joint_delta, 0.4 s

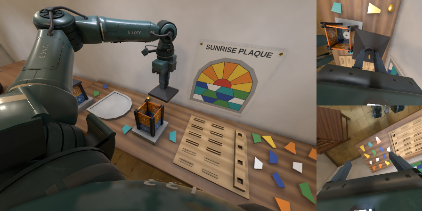R joints -14 131 35 104 -47 94 -147, 373 -303 393, 0 0 -100, 0 100 0, 110. L joints 121 56 -120 95 -74 85 127, 478 329 221, 1 -1 -100, 100 6 1, 27. Torso joints 408. Base. Head 39 42. Camera 94 53 522, 57 46 -68, 63 -78 0

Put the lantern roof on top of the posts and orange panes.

L593604497701507555640473 B500500500
